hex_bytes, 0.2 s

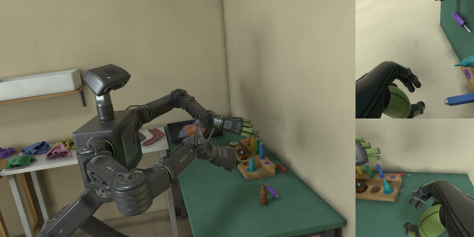R 120 513 1043, 3 77 63, 100 0 -5, 35, tips 15 22 124, 24 72 126, 6 71 125, -10 40 66, -22 39 60. L 277 482 1244, 91 39 15, -24 20 95, 26, tips 15 -27 124, 24 -68 126, 6 -67 125, -10 -40 66, -22 -39 59. Base. Camera 663, -4 29 96, 99 12 0

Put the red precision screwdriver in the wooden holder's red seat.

800800800800800800A2A80080080080080080080080080080080080080080080078E76C7C072D8B76B4BAD800800800800800800800800800800800800800800800800800800
